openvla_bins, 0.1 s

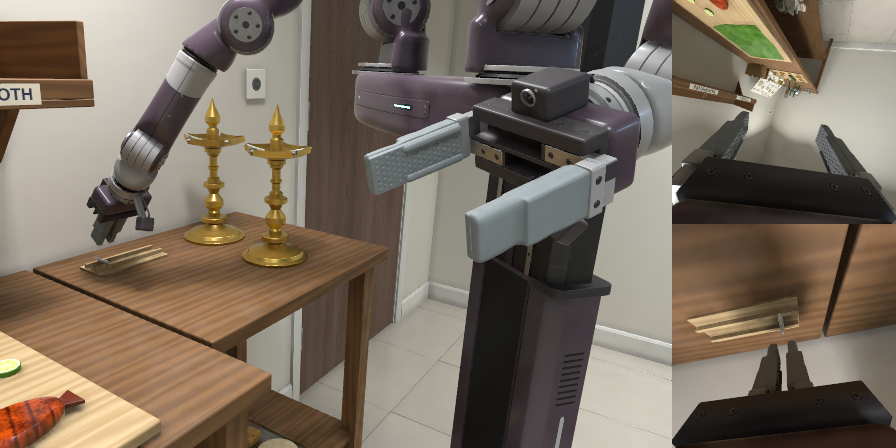R -450 21 1041, -54 66 52, -55 20 -81, 13. L 57 -17 325, -87 37 -32, 46 39 -80, 94. Base. Camera 403, 5 -96 -28

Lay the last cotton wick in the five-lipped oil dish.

123 132 132 128 130 129 36 128 128 128 128 128 128 255 128 128 128
